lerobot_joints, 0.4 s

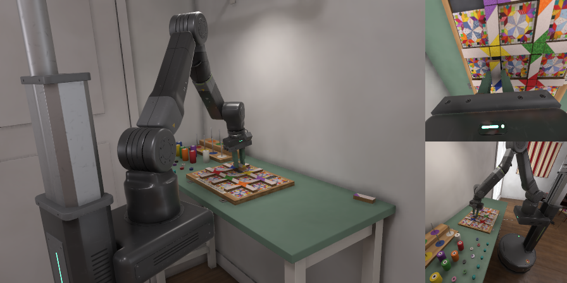R joints -18 49 88 0 35 125, 584 103 53, 12 4 -99, -95 29 -11, 21. Torso joints 475. Base. Camera -456 -707 478, 72 66 -24, 66 -75 -6
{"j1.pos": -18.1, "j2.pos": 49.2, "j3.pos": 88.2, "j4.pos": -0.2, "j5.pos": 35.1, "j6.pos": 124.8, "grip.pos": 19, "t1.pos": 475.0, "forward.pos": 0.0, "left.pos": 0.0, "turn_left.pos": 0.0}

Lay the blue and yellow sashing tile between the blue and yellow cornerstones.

{"j1.pos": -17.9, "j2.pos": 49.1, "j3.pos": 88.4, "j4.pos": -0.1, "j5.pos": 35.0, "j6.pos": 124.4, "grip.pos": 0, "t1.pos": 475.0, "forward.pos": 0.2, "left.pos": 0.1, "turn_left.pos": 0.0}
